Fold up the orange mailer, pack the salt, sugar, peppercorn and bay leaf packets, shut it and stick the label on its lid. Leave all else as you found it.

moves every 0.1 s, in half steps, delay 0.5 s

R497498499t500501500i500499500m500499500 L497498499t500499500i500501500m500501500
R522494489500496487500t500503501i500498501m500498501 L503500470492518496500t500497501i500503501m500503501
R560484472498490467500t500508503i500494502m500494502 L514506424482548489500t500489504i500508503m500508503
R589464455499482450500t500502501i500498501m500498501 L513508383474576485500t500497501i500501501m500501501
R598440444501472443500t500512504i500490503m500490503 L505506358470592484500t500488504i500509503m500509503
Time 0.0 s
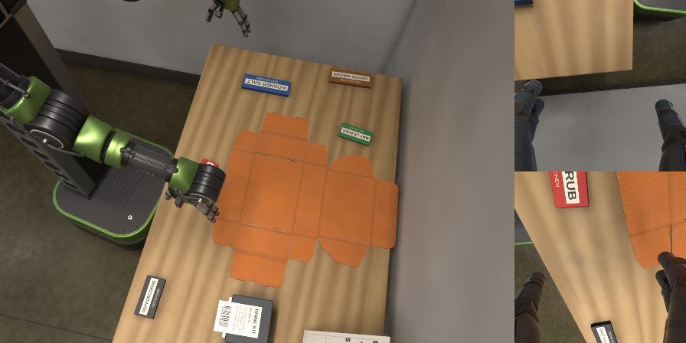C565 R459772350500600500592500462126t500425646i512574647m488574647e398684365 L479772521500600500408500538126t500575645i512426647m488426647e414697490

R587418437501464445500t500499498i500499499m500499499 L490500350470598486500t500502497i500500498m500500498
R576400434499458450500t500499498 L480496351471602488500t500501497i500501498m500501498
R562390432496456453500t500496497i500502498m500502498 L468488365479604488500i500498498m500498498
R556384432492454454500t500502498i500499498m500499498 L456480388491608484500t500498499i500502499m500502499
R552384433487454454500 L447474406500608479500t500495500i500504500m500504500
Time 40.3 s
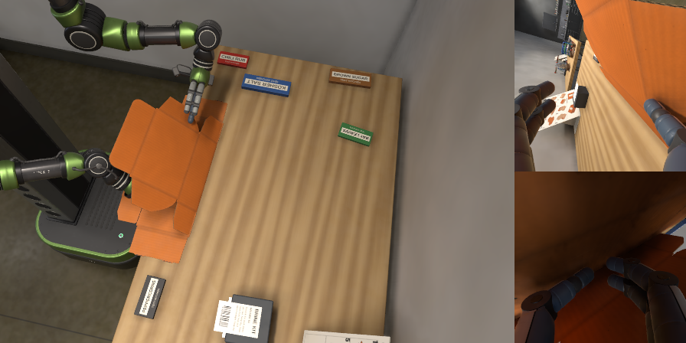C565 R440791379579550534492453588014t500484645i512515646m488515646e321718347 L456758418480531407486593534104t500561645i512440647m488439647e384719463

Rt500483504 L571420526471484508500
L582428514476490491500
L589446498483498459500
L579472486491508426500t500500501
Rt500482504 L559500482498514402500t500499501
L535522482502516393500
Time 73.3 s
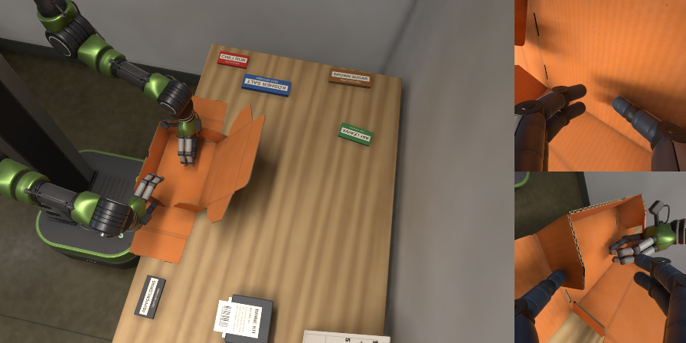C565 R433773363529555579519416551079t500451645i512547647m488547647e339721356 L454789397504581441519557580030t500523644i512476647m488476647e374720457

hold
R504500497500500500500
R526480466500502500500
R538472437500506500500
R535472415498508500500
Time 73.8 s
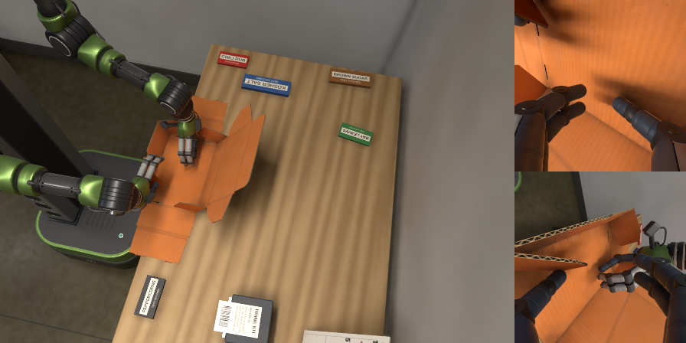C565 R430775378524553581515415551079t500451645i512547647m488547647e335721356 L454789397505580441519558580030t500523644i512476647m488476647e374720457

R520484400498510502500t500503500i500498500m500498500
R500494390498514502500t500510500i500492500m500492500
R480500382500516500500t500519498i500486499m500486499
R464502375502520500500t500530494i500477497m500477497
R453506371504520499500t500501500i500499500m500499500
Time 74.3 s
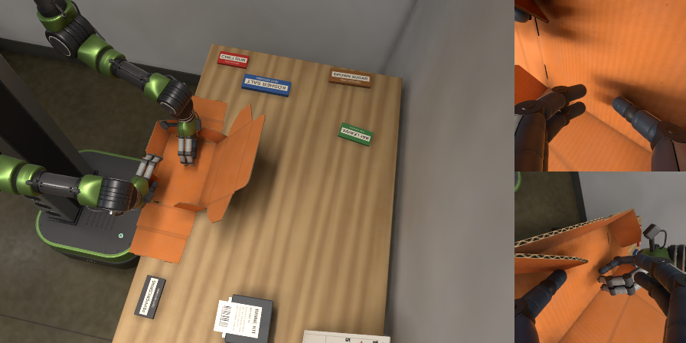C565 R431775376525553581515415551079t500451645i512547647m488547647e336721356 L454789397505580441519558580030t500523644i512476647m488476647e374720457

R448512368504520499500t500490502i500505501
R444520369505518497500t500487503i500507501m500507501
R445526371505518497500
R452534385505516497500t500505500i500497500m500497500
R464544407504514497500t500514498i500491499m500491499
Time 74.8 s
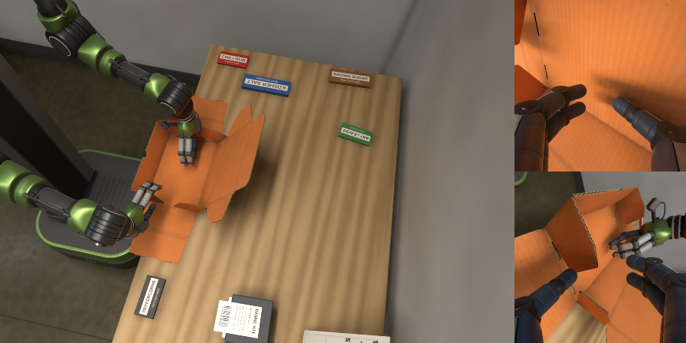C565 R431773354532553579520415549048t500469644i512535646m488535646e339721356 L454789397504580441519558580030t500523644i512476647m488476647e374720457

R478556433t500505500i500495500m500495500
R486566452502504500500t500503500
R494568471500502500500t500509498i500491499m500491499
R498568488t500502500i500499500m500499500
R502558510t500510498i500493499m500493499
